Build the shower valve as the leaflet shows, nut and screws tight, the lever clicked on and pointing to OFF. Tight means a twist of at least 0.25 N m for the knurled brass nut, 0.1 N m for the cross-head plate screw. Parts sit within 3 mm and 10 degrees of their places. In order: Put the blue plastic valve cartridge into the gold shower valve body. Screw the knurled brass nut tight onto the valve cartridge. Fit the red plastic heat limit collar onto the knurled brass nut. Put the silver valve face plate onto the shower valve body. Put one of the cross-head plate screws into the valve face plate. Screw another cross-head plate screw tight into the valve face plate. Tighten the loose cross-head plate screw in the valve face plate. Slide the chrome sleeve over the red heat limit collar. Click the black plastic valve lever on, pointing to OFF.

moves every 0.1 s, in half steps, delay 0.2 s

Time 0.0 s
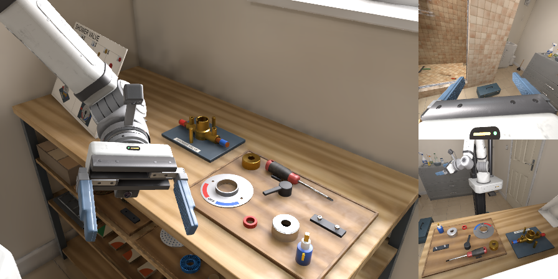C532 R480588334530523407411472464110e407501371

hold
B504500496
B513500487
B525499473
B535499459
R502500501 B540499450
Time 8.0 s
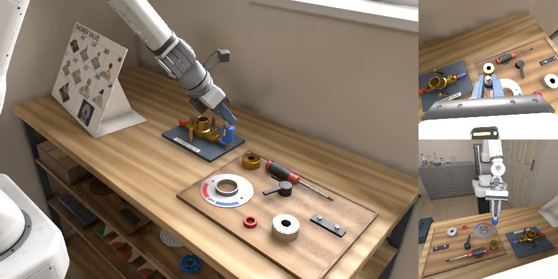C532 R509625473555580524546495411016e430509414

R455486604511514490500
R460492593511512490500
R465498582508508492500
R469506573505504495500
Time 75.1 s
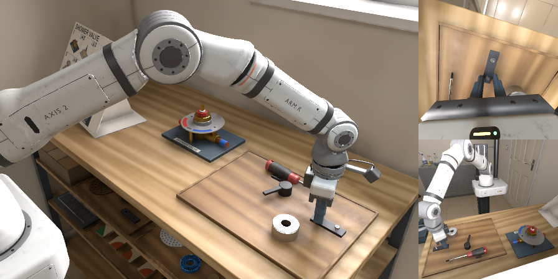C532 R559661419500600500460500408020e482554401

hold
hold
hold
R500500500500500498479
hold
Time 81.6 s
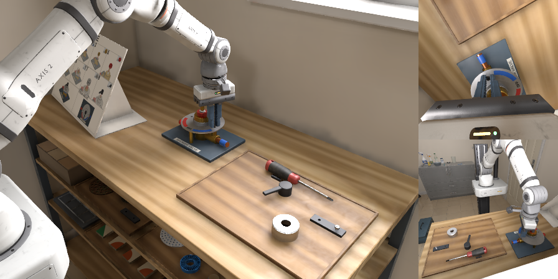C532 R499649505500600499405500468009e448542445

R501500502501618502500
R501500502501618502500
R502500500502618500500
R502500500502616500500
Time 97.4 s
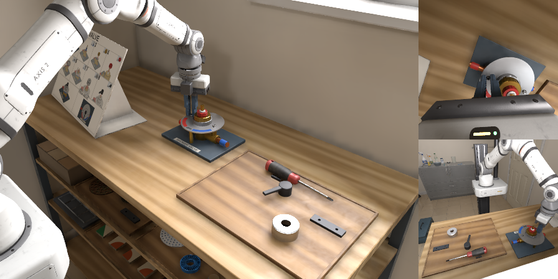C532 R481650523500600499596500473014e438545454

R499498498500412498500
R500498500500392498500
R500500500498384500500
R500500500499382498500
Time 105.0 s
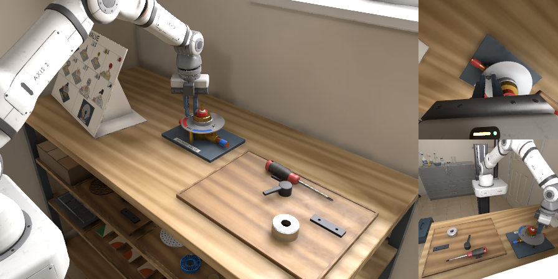C532 R481650523500600499600500503014e438545454

R500498500498382500500
R500500500498382500500
R500500500500382498500
R500500500500382498500
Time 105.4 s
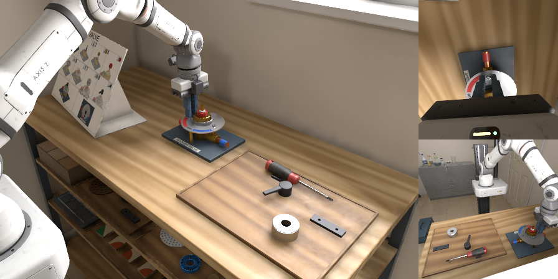C532 R481650523500600499564500577014e438544454

R500498500499382498500
R500500500499382498500
R500500500498382500500
R498498500498382500500
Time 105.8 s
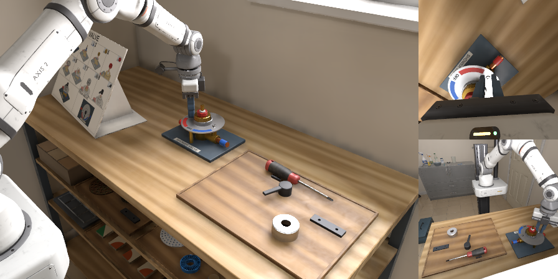C532 R481650523501600500482500598014e438544453

R498500500500382498500
R500500500500382498500
R500500498499382498500
R500500500499382498500
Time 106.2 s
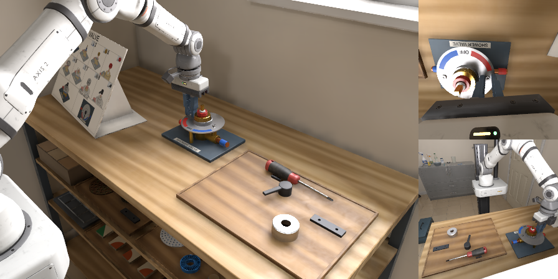C532 R481650523500600501414500550014e438544453

R500500500498380500500
R500498500498380500500
R500500498500382498500
R500498500500382498500
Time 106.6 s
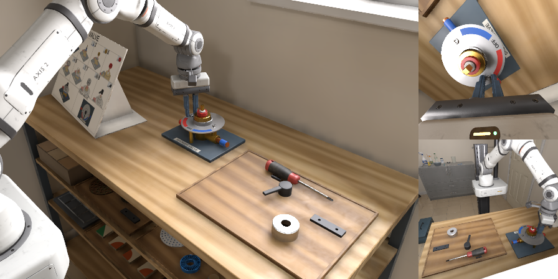C532 R481650523499600500410500456014e438545454

R500498500500382498500
R500500500499382498500
R500500500499382498500
R498498500500382498500
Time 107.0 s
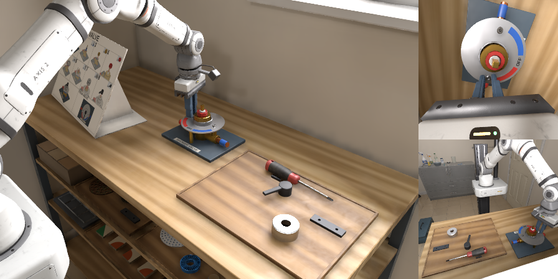C532 R481650523500600500476500403014e438544453

R500500500500386500500
R500500498500404500500
R500500500500426498500
R500498500500458498500
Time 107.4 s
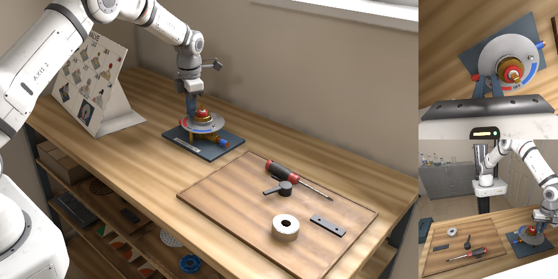C532 R481650523499600500547500411014e438545454

hold
hold
hold
R500500500500500500486
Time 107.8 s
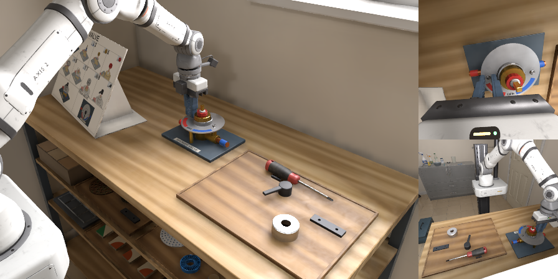C532 R481650523500600500568500427014e438544454

hold
hold
R498498500
R498498500500506500500
R498498500500532500500
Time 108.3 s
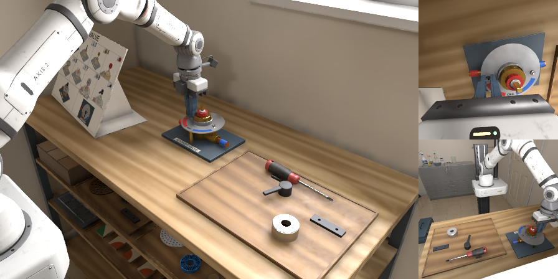C532 R481650523500600500568500426009e438545454

R498498500500562502500
R498498500501588502500
R498498500501608502500
R498498500501616502500
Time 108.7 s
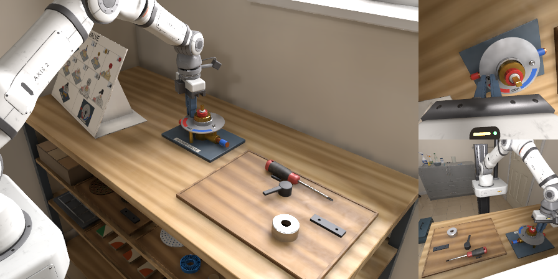C532 R481650523500600500542500409008e438545454

R498498500501618502500
R498498500501618502500
R498498500501618502500
R498498500501618502500
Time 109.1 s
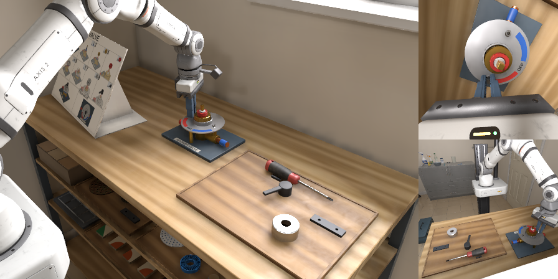C532 R481650523500600500460500408008e438544453

R498498500501618502500
R500498500501618502500
R500498500500620502500
R500498500500620502500
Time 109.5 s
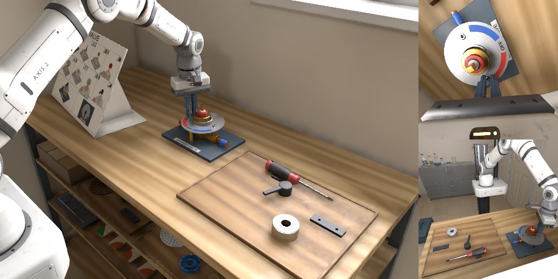C532 R481650523500600501404500471008e438544453

R500498500501618502500
R500498500501618502500
R500498500501618502500
R500498500502618500500
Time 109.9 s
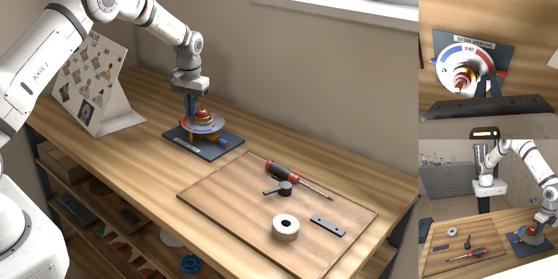C532 R481650523500600500417500555009e438544453

R500498500502618500500
R500498500501618502500
R500498500501618502500
R500498500501620502500
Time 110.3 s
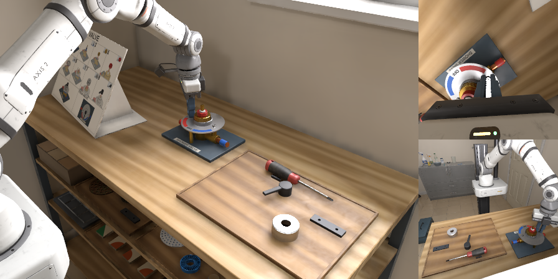C532 R481650523501600500488500599009e438544454

R500498500501620502500
R500498500502618500500
R500498500500618500500
R500498500500618502500
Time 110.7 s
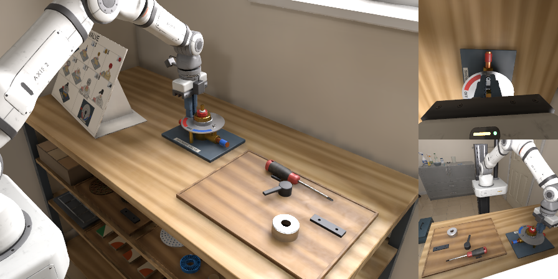C532 R481650523500600500569500573009e438545454

R500498500501614502500
R500498500502596500500
R500498500500574500500
R500498500500542500500
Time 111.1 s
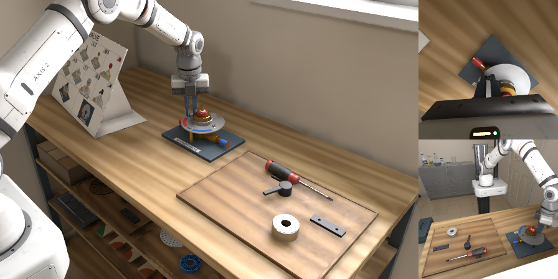C532 R481650523500600500600500498009e438545454

hold
hold
hold
hold
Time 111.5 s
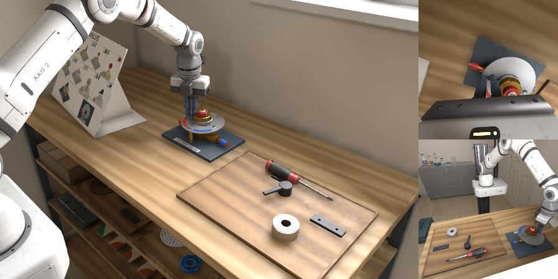C532 R481650523500600499596500472009e438545454

hold
hold
R500496500
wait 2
R500496500500498500510
R500496500500494500504
R500496500500470500500
R499498498500440500500
R499502498500412500500
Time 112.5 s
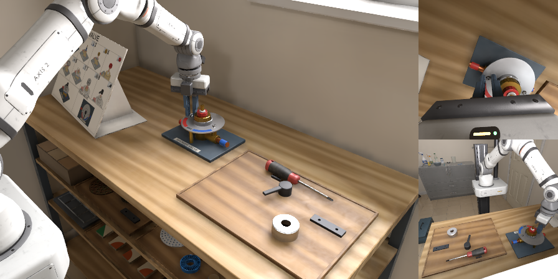C532 R481650523500600499597500477013e438545454

R500500498500392498500
R500500500500384498500
R500500500499382498500
R498500500499382498500
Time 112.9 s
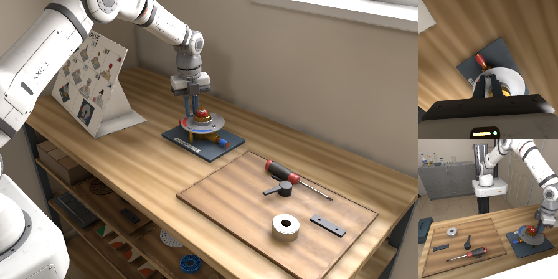C532 R481650523500600500590500543013e438544453

R498500500499382498500
R500498500498382500500
R500500500498382500500
R500500498500382500500
